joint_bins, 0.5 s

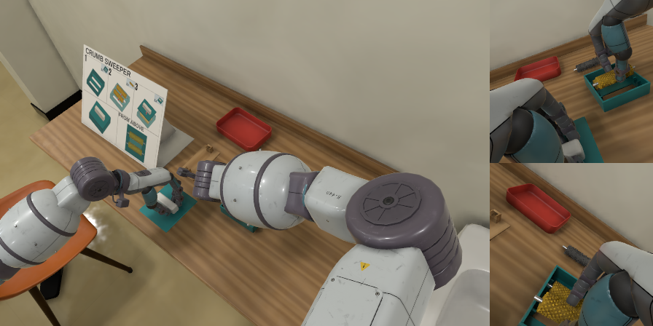R joints 104 19 -122 94 53 -63 109, 719 18 83, -7 3 -100, 96 -26 -8, 11, tips 21 35 153, 24 78 155, 9 56 79. L joints 30 40 -23 109 50 -66 18, 638 198 84, -7 -25 -97, -95 31 -1, 19, tips 21 -37 153, 30 -76 154, 6 -77 155. Torso joints 547. Camera 238 -253 972, 54 27 -80, 34 -94 -8

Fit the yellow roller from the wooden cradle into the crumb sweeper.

128 127 128 127 133 123 132 0 128 128 128 128 128 128 128 128 128 128 128 128 128 128 128 128 7 128 128 128 128 128 128 128 128 128 128
